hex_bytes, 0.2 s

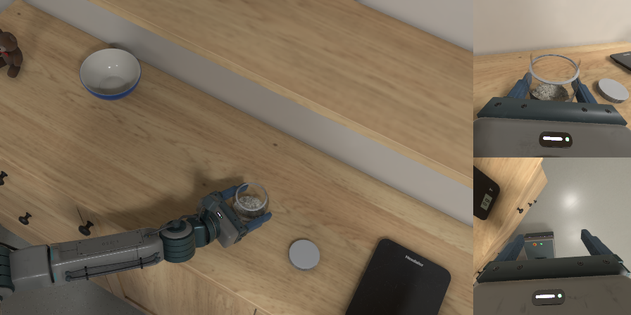R 380 952 31, 0 100 0, 26 0 -97, 110. L 108 1137 558, 78 27 57, 59 0 -81, 77. Camera 2036, 5 86 51, 100 -6 0

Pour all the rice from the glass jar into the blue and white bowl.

80080080080080080000082B7FC7F980080080064E
